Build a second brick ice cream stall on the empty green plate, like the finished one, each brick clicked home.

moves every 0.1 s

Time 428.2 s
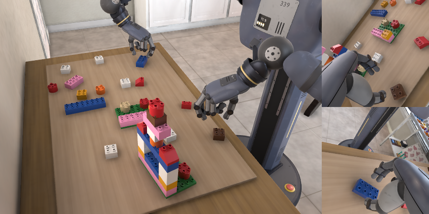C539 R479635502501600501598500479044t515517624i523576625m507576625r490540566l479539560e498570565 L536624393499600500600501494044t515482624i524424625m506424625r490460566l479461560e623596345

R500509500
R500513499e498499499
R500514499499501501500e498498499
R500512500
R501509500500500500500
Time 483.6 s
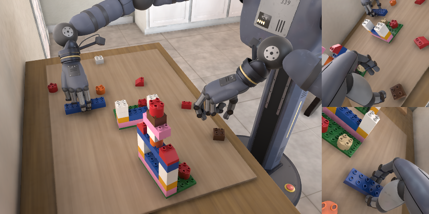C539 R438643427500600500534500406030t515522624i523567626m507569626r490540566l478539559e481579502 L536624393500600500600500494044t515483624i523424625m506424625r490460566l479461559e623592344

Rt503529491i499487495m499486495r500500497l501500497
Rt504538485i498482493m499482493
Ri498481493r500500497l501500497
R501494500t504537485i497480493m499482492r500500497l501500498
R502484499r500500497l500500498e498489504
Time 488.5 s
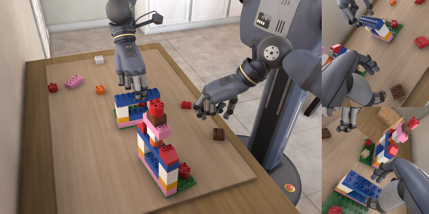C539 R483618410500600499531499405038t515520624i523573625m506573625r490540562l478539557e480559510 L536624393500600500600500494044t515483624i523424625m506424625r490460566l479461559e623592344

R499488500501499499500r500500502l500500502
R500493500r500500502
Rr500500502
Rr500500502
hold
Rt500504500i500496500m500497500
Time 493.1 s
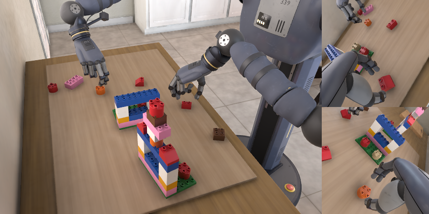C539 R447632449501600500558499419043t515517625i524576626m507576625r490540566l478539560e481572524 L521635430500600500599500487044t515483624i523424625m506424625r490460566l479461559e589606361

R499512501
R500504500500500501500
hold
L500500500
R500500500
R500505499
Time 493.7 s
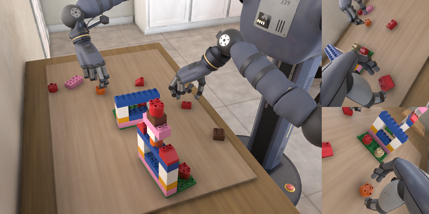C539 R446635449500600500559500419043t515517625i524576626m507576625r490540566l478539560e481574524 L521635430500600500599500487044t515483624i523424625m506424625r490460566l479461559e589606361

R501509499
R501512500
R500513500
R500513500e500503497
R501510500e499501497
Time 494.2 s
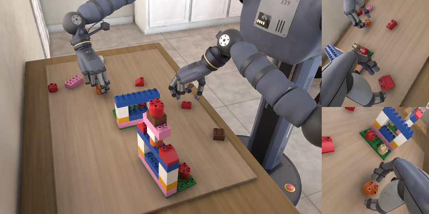C539 R446641449500600500559500419043t515517625i524576626m507576625r490540566l478539560e481576523 L521635430500600500599500487044t515483624i523424625m506424625r490460566l479461559e589606361

hold
hold
R500500500
hold
Rt500506500i500495500m500496500
Rt500507500m500495500
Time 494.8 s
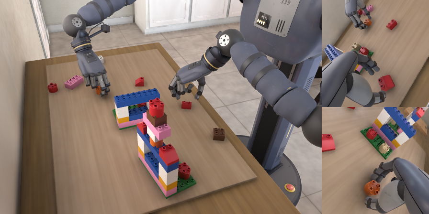C539 R446643449500600500559500419041t515519625i524575626m507575625r490540566l478539560e481576522 L521635430500600500599500487044t515483624i523424625m506424625r490460566l479461559e589606361

Ri500494500m500495500
Rt500505500i500494500m500495500
Rt500505500i500494500m500495500
Rt500505500i500494500m500495500
Rt500501500i500498500m500499500
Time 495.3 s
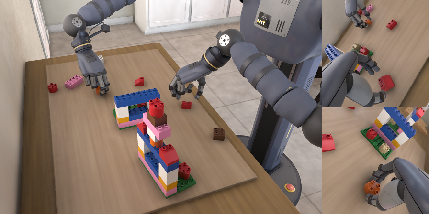C539 R446642449500600500559500419027t515525625i524567626m507568626r490540566l478539560e481576522 L521635430500600500599500487044t515483624i523424625m506424625r490460566l479461559e589606361

Rt501515496i499492498m499494498r500500499l501500499
Rt503529489i498486495m499488494r500500497l501500497
Rt505538483i497480493m499483492
R500498500r500500497l501500497
R501490499i497479492m500482492r500500497l501500498
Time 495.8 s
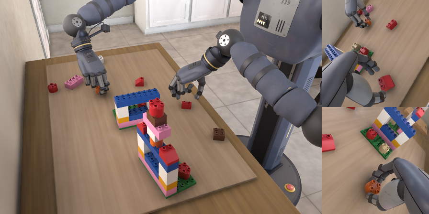C539 R446642449500600500559500419023t515529624i524566626m506567625r490540562l479539556e481576522 L521635430500600500599500487044t515483624i523424625m506424625r490460566l479461559e589606361

R503479497l500500498
R509469490500502500500r500500497l500500498
R516464483500504500500
R523465475500505500500t505536484m499482493r500501497l500501498e499481502
R527469470500506500500
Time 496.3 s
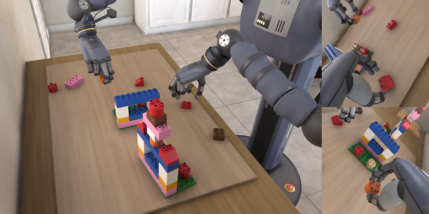C539 R454625441500600500554500416023t515528624i525566625m507567625r491540558l479540553e481569525 L521635430500600500599500487044t515483624i523424625m506424625r490460566l479461559e589606361

R529474467500506499500
R530477466500506499500r499501499l500501498
R531479465500507500500e499486488
R532481464499507500500e499484485
R532482464499507500500r500501499l500501499e500484484
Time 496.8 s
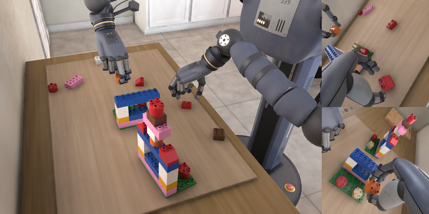C539 R471614422500600500543500410023t515528624i525566625m507567625r490541557l478541551e480561519 L521635430500600500599500487044t515483624i523424625m506424625r490460566l479461559e589605361

R531485465500507500500e500486479
R527492470500506500500e500491480
R521501477500505500500e500496484
R512509488e500500490
R504512496e500503497
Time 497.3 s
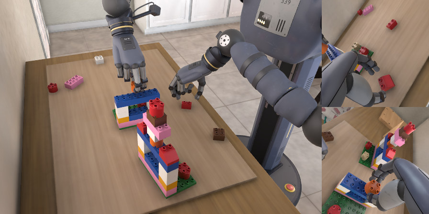C539 R482613410500600501535501406023t515528624i525566625m507567625r490542556l478542550e480557510 L521635430500600500599500487044t515483624i523424625m506424625r490460566l479461559e589605361

R501509499
R500504500
hold
hold
R500500500
hold
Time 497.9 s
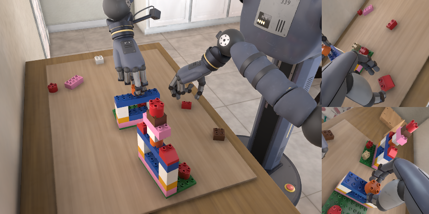C539 R482615410500600500535500406023t515528624i525566625m507567625r490542556l478542550e480558510 L521635430500600500599500487044t515483624i523424625m506424625r490460566l479461559e589606361

R500501500499502500500
R500501501498504499500
R500502502498504499500
hold
R500502500
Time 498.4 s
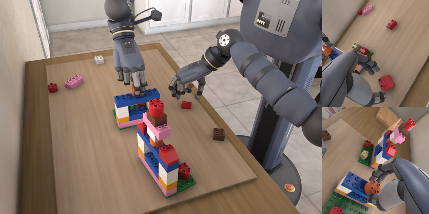C539 R482616411501600498531498405023t515528624i525566625m507567625r490542556l478542550e480559512 L521635430500600500599500487044t515483624i523424625m506424625r490460566l479461559e589606361

R500503500
R500504500
R500506500t506536484m498482492r500501500
R500509500
R500513500
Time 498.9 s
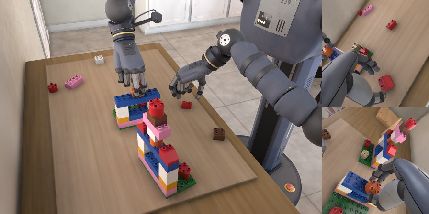C539 R483617410501600497531497405023t515528624i525566625m505566625r490543556l478542550e480559512 L521635430500600500599500487044t515483624i523424625m506424625r490460566l479461559e589606361

R499515500
hold
R499511501t505537484i497481493
R499507501
R499505501
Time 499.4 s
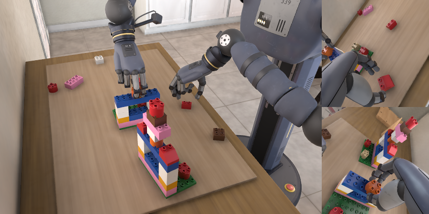C539 R483617410501600498531497405022t515528624i525565625m505566624r490543556l478542550e480560512 L521635430500600500599500487044t515483624i523424625m506424625r490460566l479461559e589606361

hold
hold
R500503500t503529489i497486495m501487495
R500500500500500500500t501510498i499495499m500495499
R500500500t500499500i500501500m500501500
R500500500t500498500i500502500m499502500
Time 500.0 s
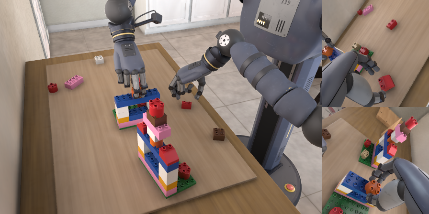C539 R482617410501600498531497405026t515526624i525567625m505567625r490543556l478542550e480560512 L521635430500600500599500487044t515483624i523424625m506424625r490460566l479461559e589606361

Rt500497500i500503500m500503500
R500499500t500497500i500504500m500504500
R500498500t500491500i499509500m500509500r500499502l500498504
R500495500t500493500i499507500m501506500r500498506l500499503
R501487500i499504500r500499504l501498506e501491501
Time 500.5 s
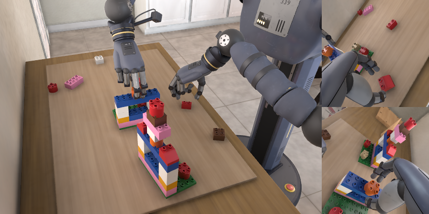C539 R482616410501600498531497405043t514518624i525576625m505576625r490541560l478541554e480560512 L521635430500600500599500487044t515483624i523424625m506424625r490460566l479461559e589606361

R501478502l501499503e501488502
R500473508500501500500r500500502e502486509
R500476516500502500500t501500500l500500502
R500490529501504500500r500500502
R499505541501506500500r500500502
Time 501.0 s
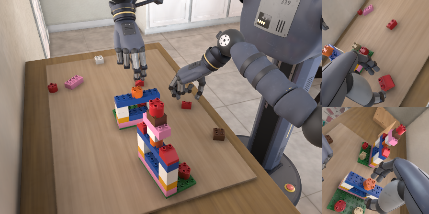C539 R482606420501600498526498404044t515517624i524576625m506576625r490541563l478539558e481554519 L521635430500600500599500487044t515483624i523424625m506424625r490460566l479461559e589606361

R499516548501507500500r500500502l500500502
R499520550500507500500r500500502e511507550
R500521550501507500500
R500521550501507500500r500499501
R500522550501507500500r500499501l501500500
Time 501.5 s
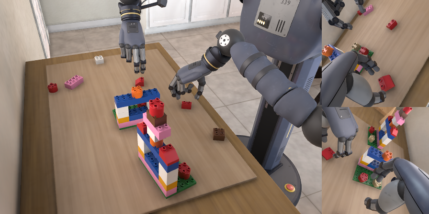C539 R481617447500600499513499401044t515517624i524576625m506576625r490541565l478539559e487559546 L521635430500600500599500487044t515483624i523424625m506424625r490460566l479461559e589606361

R499523548501506500500
R499529541501505500500
R500535532501504499500
R500532518
R500524507501501500500
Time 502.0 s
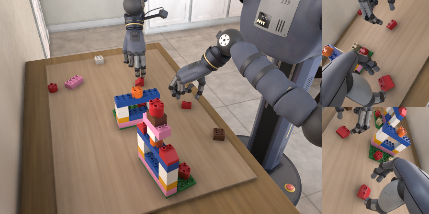C539 R481633464501600500506500400044t515517624i524576625m506576625r490540566l479539559e496566562 L521635430500600500599500487044t515483624i523424625m506424625r490460566l479461559e589606361

R500513501
hold
hold
hold
R499504500
R499510500e499499497
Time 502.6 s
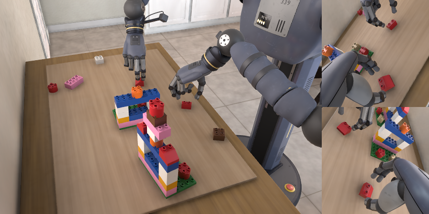C539 R481636464500600500506500400044t515517624i524576625m506576625r490540566l479539559e496567562 L521635430500600500599500487044t515483624i523424625m506424625r490460566l479461559e589606361

R500513500e498499497
R500513500
R500512500
R500509500
R500505500
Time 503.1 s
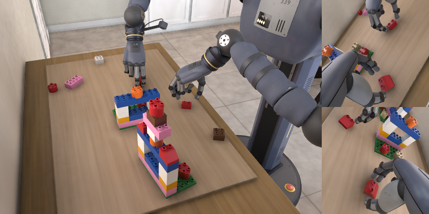C539 R481642464500600500506500400044t515517624i524576625m506576625r490540566l479539559e495567560 L521635430500600500599500487044t515483624i523424625m506424625r490460566l479461559e589606361

hold
R501500500
hold
Rt500504500i499495500m500496500
Rt500505500
Rt500505500i500495500m500496500
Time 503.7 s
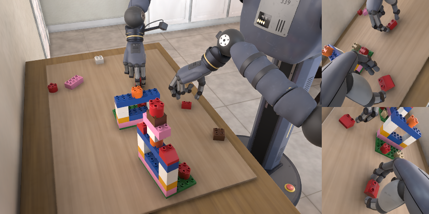C539 R481642464500600500506500400038t515520624i524572625m506573625r490540566l479539559e495567560 L521635430500600500599500487044t515483624i523424625m506424625r490460566l479461559e589605361

Rt500504500i500495500m500496500
Rt500504500i500495500m500496500
Rt500504500i500495500m500496500
Rt500499500i500499500m501496500
Rt500501500i500498500m501500500
Rt501516496i499492498m500494498r500500499l500500499
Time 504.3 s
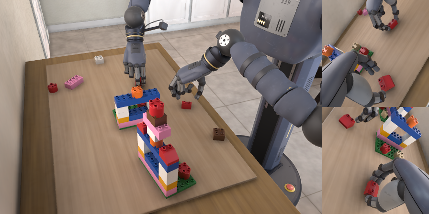C539 R481642464500600500506500400030t515523625i524567626m506568625r490540566l479539559e495567560 L521635430500600500599500487044t515483624i523424625m506424625r490460566l479461559e589605361

Rt503531490i498486495m499489495r500500497l500500497
R500498500t504538484i497481493m499483493
R498489498t504536485r500500497l501500497
R495478495500499500500t504536485i498480493m499483493r500500497l501501498
R487468487500498500500l501501498
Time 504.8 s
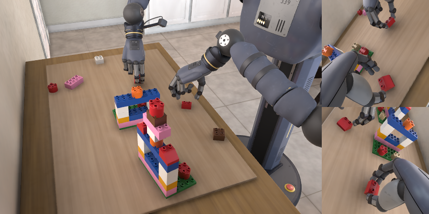C539 R480639463500600500506500400025t515527624i523567625m506567625r490540562l479539556e495566560 L521635430500600500599500487044t515483624i523424625m506424625r490460566l479461559e589605361

R479464477500496500500r500500497l500500498
R475467467500494500500e481487468
R474473460500493500500r500501497l500500498e478487458
R477477454500493500500e479489453
R483481451500493500500
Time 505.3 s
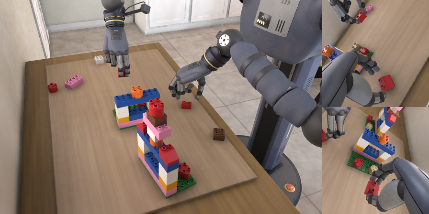C539 R469623447500600500515500401025t515526624i524566625m506567625r491541558l479540553e485561542 L521635430500600500599500487044t515483624i523424625m506424625r490460566l479461559e589606361

R490483449500492501500r499501499l500501499
R497483448500492501500
R504484448499493500500e492494448
R510485449499493500500r500501499l500501499e497493453
R514489456500494501500
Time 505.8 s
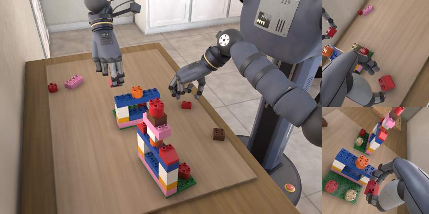C539 R467614419501600500529500404025t515526624i524566625m506567625r490542557l478541552e480558514 L521635430500600500599500487044t515483624i523424625m506424625r490460566l479461559e589606361

R515495465500495501500
R510503479
R504510491499499500500
R501509498
R500504500
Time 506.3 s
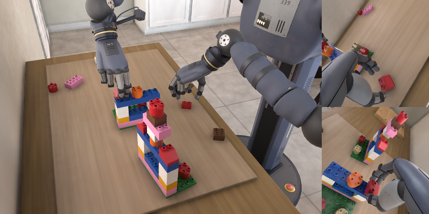C539 R472614406500600500535500406025t515526624i524566625m506567625r490542556l478542551e481559504 L521635430500600500599500487044t515483624i523424625m506424625r490460566l479461559e589606361

R501501500
hold
hold
hold
hold
R500501500500502499500
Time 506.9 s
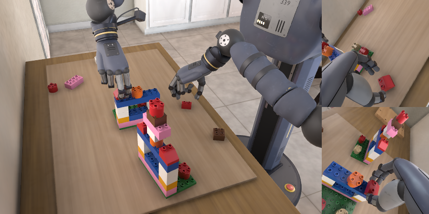C539 R472615406500600500535500406025t515526624i524566625m506567625r490542556l478542551e481559504 L521635430500600500599500487044t515483624i523424625m506424625r490460566l479461559e589606361

R500503499500504498500
hold
R500502500
R500502500
R500504500
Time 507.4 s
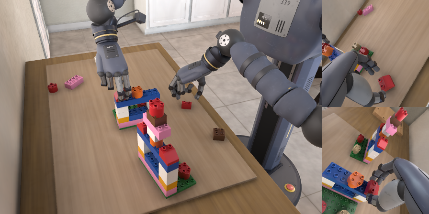C539 R472616406502600500532499405025t515526624i524566625m506567625r490542556l478542551e480560504 L521635430500600500599500487044t515483624i523424625m506424625r490460566l479461559e589606361

R500505500
R500508500
R500512500
R500515500e500502499
R500514500e500502499
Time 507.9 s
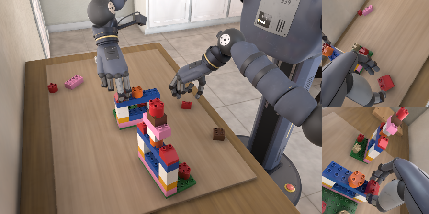C539 R472617406501600499532498405025t515526624i524566625m506567624r490542556l478542551e480560504 L521635430500600500599500487044t515483624i523424625m506424625r490460566l479461559e589606361

R500513500
R500510500
R500507500501500499500
R500506500
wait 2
R500503500t502519494i498490497m500491497
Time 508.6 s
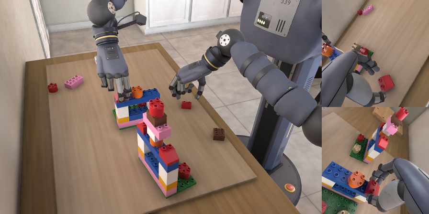C539 R472617406502600499531498405025t515526624i524566625m506567624r490542556l478542551e480560504 L521635430500600500599500487044t515483624i523424625m506424625r490460566l479461559e589606361

R500500500500500500500t500501500i500499500m500499500
R500499500t500499500i500501500m500501500
Rt500498500i500503500m500503500
Rt500497500i500504500m500504500
R500499500t500492500i500508500m500508500r500499502l500499501
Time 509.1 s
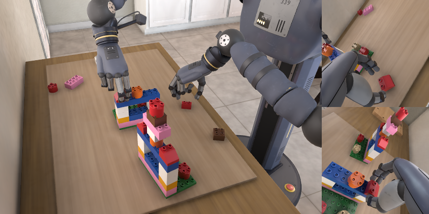C539 R472617406502600499531499405032t515523624i524569625m506570625r490542556l478542551e480560504 L521635430500600500599500487044t515483624i523424625m506424625r490460566l479461559e589606361

R500498500t500493500r500497503l500500503
R500495501t500496500m500503500r500499506l500499503
R500487501r500499504l501498506
R499480503t500501500r500500503
R496479513r500500502l500500503
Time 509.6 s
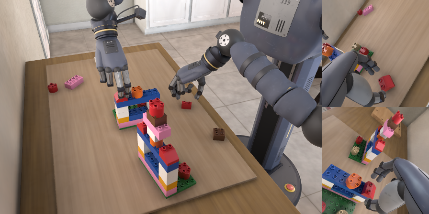C539 R472612407502600499531498405044t515517624i524576625m506576625r490540562l479539557e481558505 L521635430500600500599500487044t515483624i523424625m506424625r490460566l479461559e589606361

R492484524r500500502l500500502e500492521
R487494536500499500500m500501500r500500502e500498530
R484505545r500500502e501503537
R483510549500499500500r500500502
R483511549
